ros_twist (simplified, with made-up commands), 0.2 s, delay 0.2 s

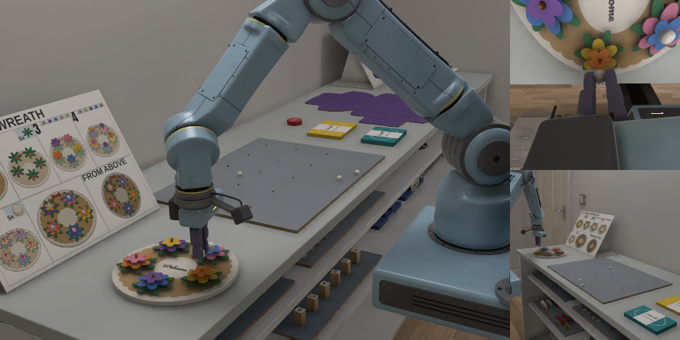R 438 364 74, -1 -1 -100, 21 -98 1, 12. Base. Camera -142 1138 563, 48 -81 -34, -86 -51 -3

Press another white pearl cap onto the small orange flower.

twist: {linear: {x: 0.001, y: 0.001, z: -0.035}, angular: {x: 0.00, y: 0.00, z: 0.00}}
gripper: {position: 0.000}
cmd_vel: {linear: {x: 0.000, y: 0.000}, angular: {z: 0.00}}
